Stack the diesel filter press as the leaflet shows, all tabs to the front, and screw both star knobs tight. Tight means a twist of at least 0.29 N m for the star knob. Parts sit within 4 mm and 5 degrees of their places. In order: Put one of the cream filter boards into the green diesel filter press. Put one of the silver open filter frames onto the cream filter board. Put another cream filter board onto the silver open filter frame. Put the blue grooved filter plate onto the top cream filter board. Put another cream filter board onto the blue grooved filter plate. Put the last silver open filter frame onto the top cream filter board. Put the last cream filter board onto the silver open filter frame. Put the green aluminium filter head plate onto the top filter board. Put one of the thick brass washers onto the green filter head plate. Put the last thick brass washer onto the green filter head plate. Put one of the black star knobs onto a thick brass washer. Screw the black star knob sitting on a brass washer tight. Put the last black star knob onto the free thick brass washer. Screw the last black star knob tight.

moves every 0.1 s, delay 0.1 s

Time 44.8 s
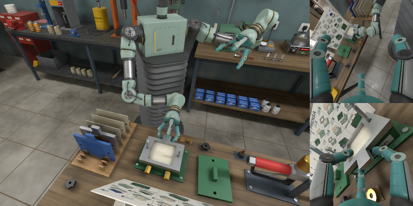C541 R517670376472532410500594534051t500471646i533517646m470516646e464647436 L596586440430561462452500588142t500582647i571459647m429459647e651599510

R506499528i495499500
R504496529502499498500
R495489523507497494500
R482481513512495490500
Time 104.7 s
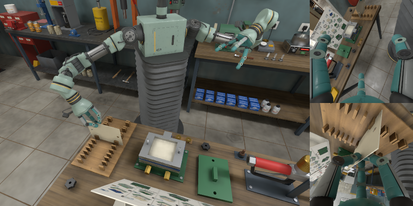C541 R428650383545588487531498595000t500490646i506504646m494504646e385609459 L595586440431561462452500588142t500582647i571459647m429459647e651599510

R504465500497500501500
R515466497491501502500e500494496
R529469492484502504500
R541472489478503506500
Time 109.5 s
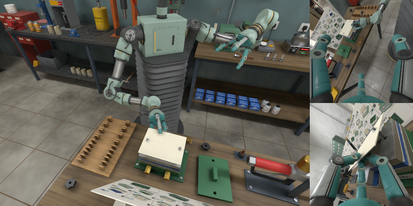C541 R507654372516496401505600496000t500490646i506504646m494504646e432656456 L596586440430561462452500588142t500582647i571459647m429459647e651599510

R499498501519499501500
R499498501521499502500
R499500501522499502500
R499502501523499502500i489494493m510494494
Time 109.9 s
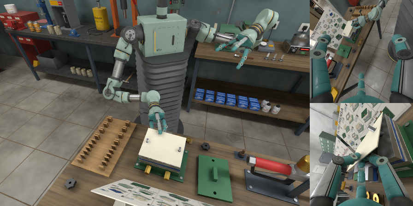C541 R507655372516516403503598517000t500490646i506504646m494503646e432655454 L596586440430561462452500588142t500582647i571459647m429459647e651599510

R499504501522498501500
R500504501520498501500
R499503501514499501500
hold
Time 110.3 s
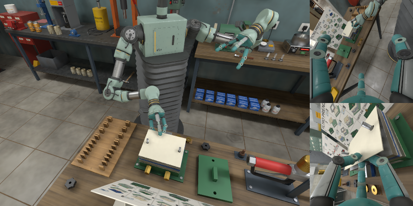C541 R507657372518538409502592539000t500491646i506504646m494505646e434654451 L596586440430561462452500588142t500582647i571459647m429459647e651599510

R499500501
hold
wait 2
Rt500505497i493495495m507495495
R499499501t500492500i506502499m494502499
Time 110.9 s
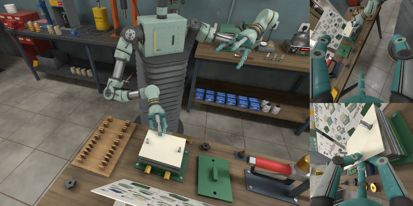C541 R507657372517542411501590543000t500491646i506504646m494505646e435653450 L596586440430561462452500588142t500582647i571459647m429459647e651599510

R500499502t500480501i520511501m480510501
R500499503t500476501i521512501m478512501
R500500504t500481500i525516501m480511501
R499501505t500491500i522517501
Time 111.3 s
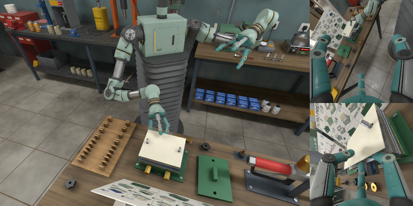C541 R508657373517542411501590543035t500470647i519506645m477513647e435653450 L596586440430561462452500588142t500582647i571459647m429459647e651599510

R500502507i520517501m494504500
R500503510i518516501
R503504517i513518501m499501500
R505504525501499499500i510519501
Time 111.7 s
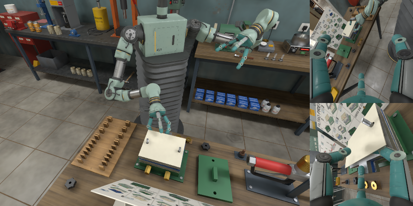C541 R508656374517542411500590543056t500464647i535510645m469518647e436654450 L596586440430561462452500588142t500582647i571459647m429459647e651599510

R507501529500496500500i507520501
R507496525500492502500i504518502
R504490512500487506500i502517502
R499481495500482509500i493496501
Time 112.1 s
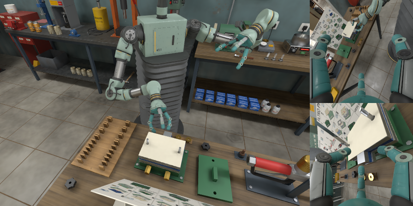C541 R511656382520543412497590543066t500464647i542529646m469518646e436656453 L596586440430561462452500588142t500582647i571459647m429459647e651599510

R495479483501479512500i490489500
R493478476503478513500i491489500
R492480473505478514500i495493500
R493481473507479515500
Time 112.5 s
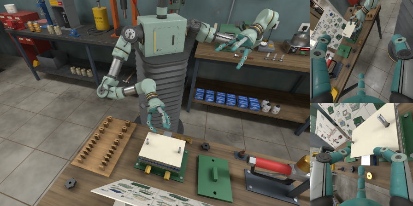C541 R510650377533547418476588541058t500464647i533520647m469518646e427646445 L596586440430561462452500588142t500582647i571459647m429459647e651599510

R494483473508480516500
R496485476509481517500
R498487478511483518500
R501489481512485519500
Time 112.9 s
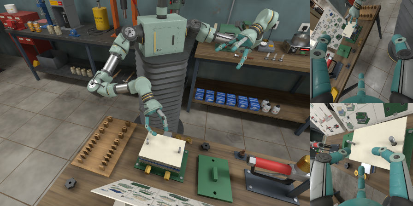C541 R509646369540560431453578541056t500464647i531518647m469518646e421630434 L596586440430561462452500588142t500582647i571459647m429459647e651599510

R504490485513488520500
R508491489513489520500
R512492494513491521500
R514492497513493522500
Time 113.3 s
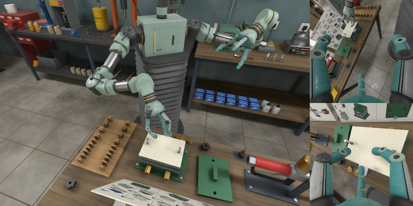C541 R510644365534577445432560543056t500464647i531518647m469518646e426618424 L596586440430561462452500588142t500582647i571459647m429459647e651599510

R517492500513494523500
R518491501512494523500
R517490501511493522500
R514490499509492519500
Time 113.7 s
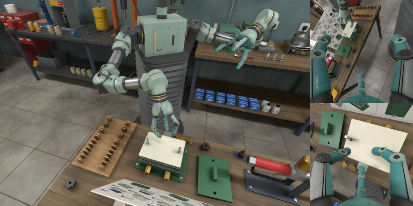C541 R515643364517590459418536544056t500464647i531518647m469518646e439608415 L596586440430561462452500588142t500582647i571459647m429459647e651599510

R509491499507494513500
hold
hold
hold
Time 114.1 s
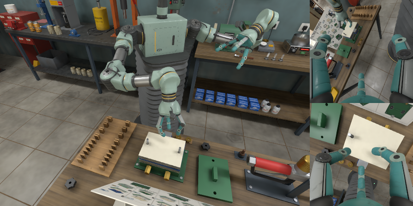C541 R518641364506594467411520541056t500464647i531518647m469518646e450601411 L596586440430561462452500588142t500582647i571459647m429459647e651599510

hold
R499499501
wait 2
R499499502
R499500502
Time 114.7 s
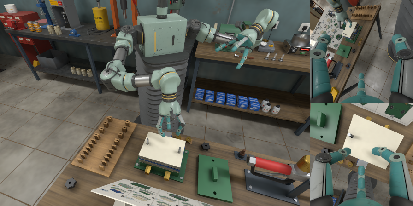C541 R518641364506594467411520541056t500464647i531518647m469518646e451600411 L596586440430561462452500588142t500582647i571459647m429459647e651599510

hold
hold
hold
hold
B502500502
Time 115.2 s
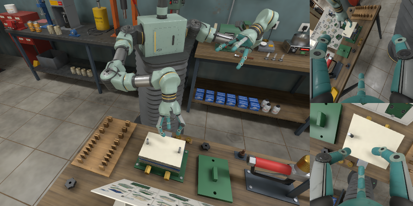C541 R518641364506594467411520541056t500464647i531518647m469518646e451601411 L596586440430561462452500588142t500582647i571459647m429459647e651599510

B510500507
B521500515
R500500498 B532501523
B540501530
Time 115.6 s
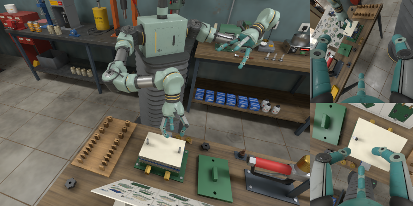C541 R523640361507594467410521538056t500464647i531518647m469518646e454601406 L599586439432561460450500586142t500582647i571459647m429459647e652599509

B546501534
B549501536
B548502535
B544502532
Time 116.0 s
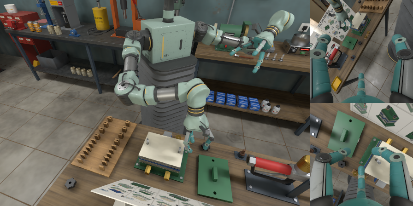C541 R546642344510594468407520530056t500464647i531518647m469518646e472601385 L614586428435561454442499581142t500582647i571459647m429459647e659599506

B537501528
B528500521
B517500513
hold
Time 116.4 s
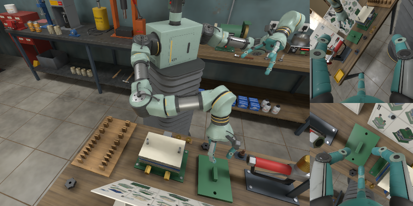C541 R564641334512594469405520523056t500464647i531518647m469518646e488600368 L626586423439561450436500577142t500582647i571459647m429459647e666599504

hold
hold
hold
hold
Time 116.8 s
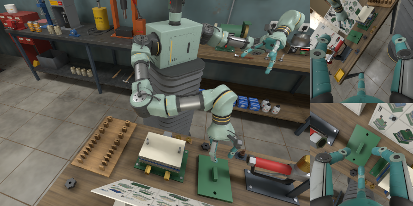C541 R564640335513594469405520522056t500464647i531518647m469518646e489600366 L626586425439561449436500577142t500582647i571459647m429459647e667599504

hold
hold
hold
hold
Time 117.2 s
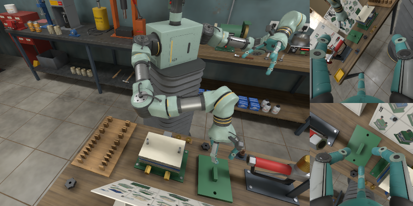C541 R565641334513594469405520522056t500464647i531518647m469518646e490601367 L627586423439561449436500577142t500582647i571459647m429459647e667599503

R498508501
R498520501
R498535500
R498545501
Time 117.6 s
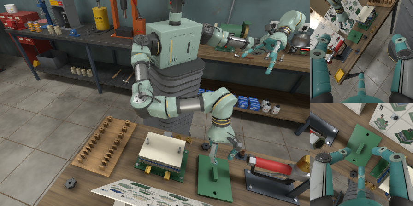C541 R565644334513594469405520522056t500464647i531518647m469518646e490602367 L626586424439561449436500577142t500582647i571459647m429459647e667599503

R498549501499500499500
R497548501
R497541501
R498531501
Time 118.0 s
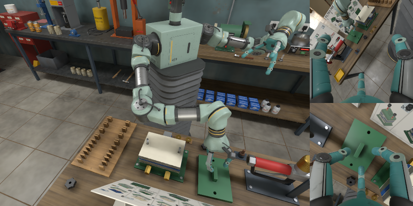C541 R565659334513594469405521522056t500464647i531518647m469518646e489611369 L626586424439561449436500577142t500582647i571459647m429459647e667599503

R498519501
hold
hold
hold
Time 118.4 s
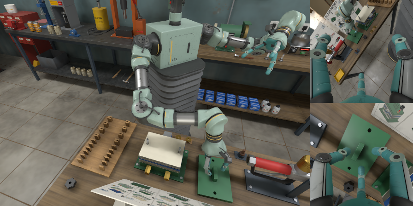C541 R564666334513594468405521522056t500464647i531518647m469518646e488616371 L626586424439561449436500577142t500582647i571459647m429459647e667599503

L498499500
hold
R500500500t500505500i496498500m503498500
R504510499t500512500i489494500m510494500
R507520498t500512500i489494500m510494500
R507528498500499500500t500513500i489494500m510494500
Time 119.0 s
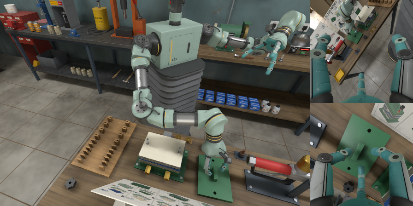C541 R565667334513594468405521522047t500469647i528516647m472516647e489616371 L626586423439561449436500577142t500582647i571459647m429459647e667599503

R505528499t500513500i488493500m511494500
R502520500t500511500i490494500m510494500
Rt500500499i494497499m505497499
Rt500501498i500499498m505494499
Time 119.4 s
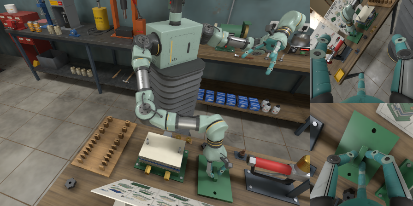C541 R567674333513594468405521521022t500481649i515510648m484512647e491620373 L626586424439561449436500577142t500582647i571459647m429459647e667599503

Rt500511496i493494496m504494497
Rt500521492i484488491m513489492
Rt500529486i475483483m522483484
Rt500530483i475480480m524481481
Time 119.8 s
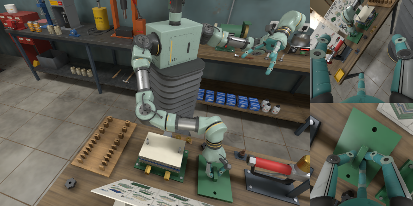C541 R567676333513594468405521521017t500481648i510510646m489511646e492621374 L626586423439561449436500577142t500582647i571459647m429459647e667599503

Rt500529484i482479483m517481485
Rt500527485i484479485m514481487
Rt500527486i485479486m512481488
Rt500526486i486479486m511481489
Ri487479487m510481489
Ri488479488m509482490
hold
Rt500526487i490479489m507482491
hold
Ri491479489m506482492
Ri492479489m505482492
Rt500525487i493479490m504482493
hold
Ri494479491m503482494
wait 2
Rt500530483i489476487m507479490
Rt500531482i489475486m508478489
hold
Rt500531481
R499494500500501499500
R497483500500502499500i490474486m507477489
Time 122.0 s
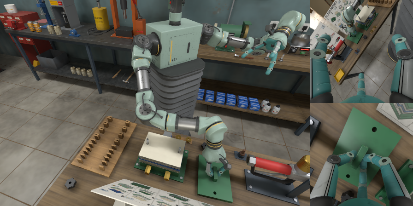C541 R567676333513594468405521522011t500481648i506509645m494510644e492621374 L626586424439561449436500577142t500582647i571459647m429459647e667599503

R492470499500507499500
R485454498500514499500
R478442498499520498500
R473439500499524499500
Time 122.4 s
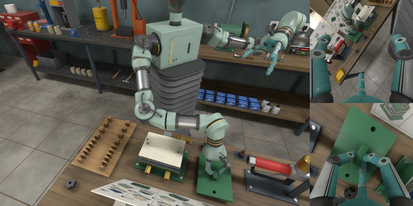C541 R564670332510594468407520530011t500480648i506508645m493508644e491618372 L627586423439561449436500577142t500582647i571459647m429459647e667599503

R471438503499525499500t500532481i491476487m507478489
R470441504499526499500
R470445506499526499500
R469451507500526500500
